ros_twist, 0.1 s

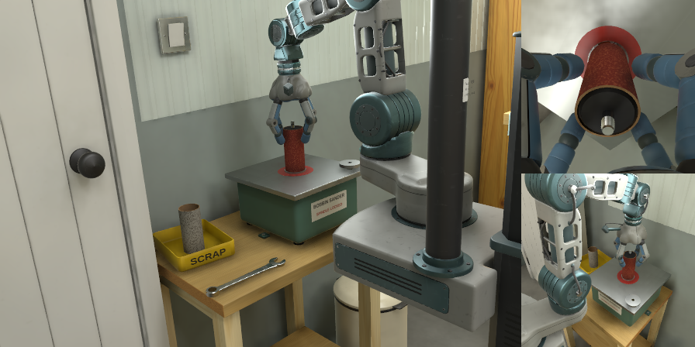R 517 -65 249, 0 0 -100, 100 0 0, 66, tips 0 -42 157, 42 0 158, 0 43 158, -42 0 157. Camera -452 820 566, 75 -59 -30, -64 -77 -8

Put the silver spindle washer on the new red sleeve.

twist: {linear: {x: -0.009, y: 0.002, z: 0.131}, angular: {x: 0.00, y: 0.00, z: 0.00}}
gripper: {position: 0.067}
thumb: {thumb_x: 0.000, thumb_y: 0.000, thumb_z: 0.000}
index: {index_x: 0.000, index_y: 0.000, index_z: 0.000}
middle: {middle_x: 0.000, middle_y: 0.000, middle_z: 0.000}
ring: {ring_x: 0.000, ring_y: 0.000, ring_z: 0.000}
